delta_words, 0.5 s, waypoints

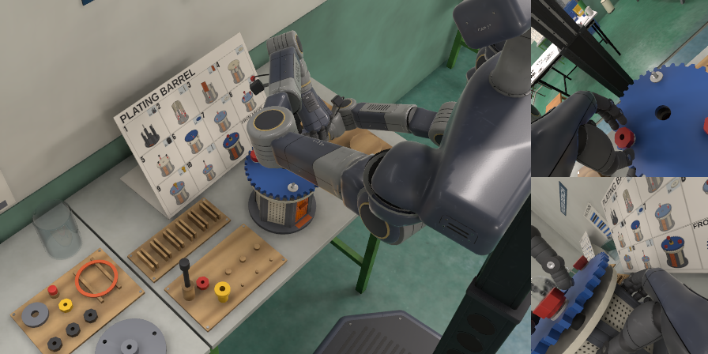R 82 1246 1016, -25 14 -96, -97 0 25, 87, tips 15 -8 124, 21 94 126, 4 94 126, -13 94 122, -28 91 108. L 121 1150 1010, 0 100 0, -61 0 79, 35, tips 15 -22 124, 24 -72 126, 6 -72 125, -10 -41 66, -21 -39 59. Base. Camera 1331, 2 78 62, 100 -2 0

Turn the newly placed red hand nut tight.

R right 0 tipaway 0 close 15t501528503i499482501m500493499r500496500l500500501 L left 1 down 1 near 1 ccw 55 open 1t500500500i500501500m500501500r500500500l500500500 B500500500
